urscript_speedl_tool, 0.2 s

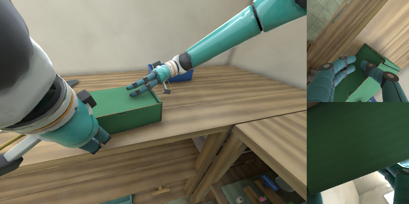R -77 168 334, -88 30 -38, 28 -33 -90, 82, tips 0 -51 145, 12 47 148, -12 50 147. L -143 196 163, -19 86 48, -76 -44 48, 8, tips 0 13 146, 12 -12 147, -12 -13 146. Base. Head -21 34. Camera 249, 0 56 83, 100 0 0

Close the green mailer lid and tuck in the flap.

speedl(in_tool([0.005, 0.010, -0.011, 0.36, -0.13, 0.13]), a=5) # right
rq_move(85) # right
set_thumb([0.000, 0.000, 0.000]) # right
set_index([0.000, 0.007, -0.004]) # right
set_middle([0.000, 0.000, 0.000]) # right
speedl(in_tool([0.004, 0.054, 0.031, -0.04, 0.02, -0.01]), a=5) # left
rq_move(236) # left
set_thumb([0.000, 0.000, 0.000]) # left
set_index([0.000, 0.000, 0.000]) # left
set_middle([0.000, 0.000, 0.000]) # left
set_base([0.000, 0.000, 0.00])
set_head([0.00, 0.00])
